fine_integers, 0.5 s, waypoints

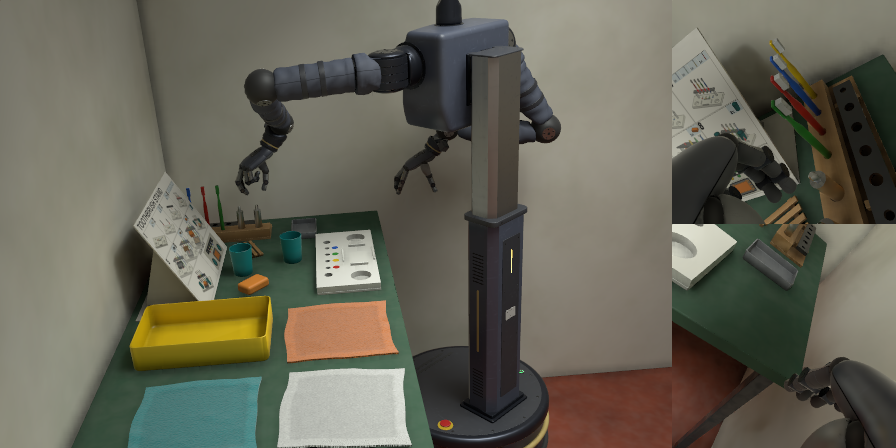R 249 -60 84, 0 0 -100, 71 70 0, 96, tips 15 -12 123, 21 106 124, 4 106 125, -13 107 122, -28 104 102. L 504 397 165, -1 0 -100, -37 -93 0, 41, tips 15 -19 124, 23 -75 126, 6 -75 125, -10 -41 66, -21 -39 60. Base. Camera -1300 1572 906, 71 -59 -38, -66 -75 -7
24927,-5977,8361,12074,28998,-6,9600,1496,-1204,12306,2110,10566,12423,396,10634,12532,-1254,10670,12162,-2814,10437,10222,50436,39704,16525,30825,-5997,-93,4118,1514,-1889,12428,2344,-7470,12564,600,-7544,12532,-1002,-4056,6625,-2073,-3916,5962,0,0,0

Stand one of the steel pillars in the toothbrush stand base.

24918,-5981,8358,12074,29001,-7,9600,1492,-1200,12307,2113,10562,12425,393,10631,12533,-1256,10666,12164,-2816,10434,10224,51041,39996,14266,30964,-5219,-8,4132,1530,-1881,12433,2342,-7489,12567,599,-7563,12537,-1010,-4069,6631,-2034,-3912,5968,0,0,0
